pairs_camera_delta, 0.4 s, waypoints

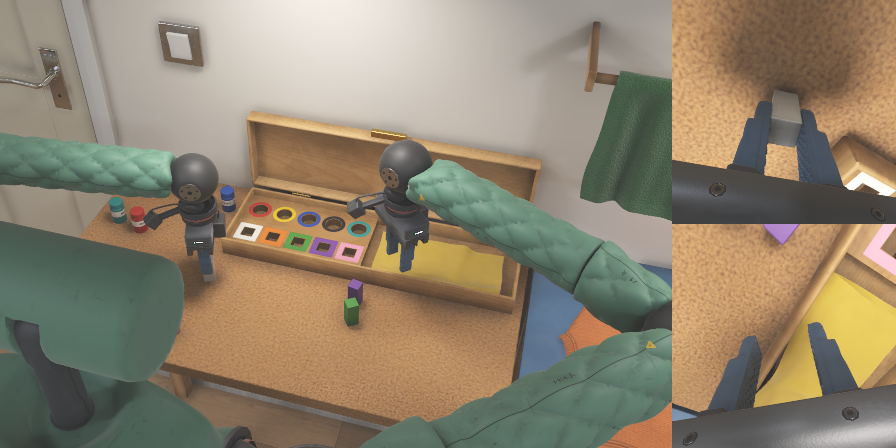R 115 59 1396, 0 74 67, -43 -61 67, 39. L -249 75 1473, 0 75 67, -7 -66 74, 21. Base. Camera 1882, 0 -74 -67

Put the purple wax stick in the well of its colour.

R: position x=-34 y=+7 z=-4 rotation rx=-0.4 ry=-12.4 rz=-10.9 | L: position x=-1 y=+0 z=+0 grip=-4 | base forward=+0 left=+0 turn_left=+0.0
